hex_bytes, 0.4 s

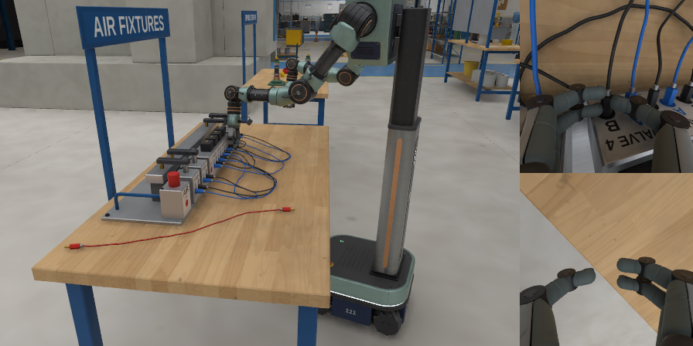R 152 493 2241, -13 97 -19, -66 -23 -72, 23, tips 0 -21 129, 12 20 130, -12 20 131. L -123 549 1698, -5 95 -30, -15 -30 -94, 5, tips 0 13 130, 12 -9 130, -12 -11 131. Base. Camera 584, 0 37 93, 100 1 0

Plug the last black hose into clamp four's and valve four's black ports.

9A67CF8398527DACEFD108008008008008008008008008007F17FB7E6800800800DC980089081C8007768168007828167FC7FF801
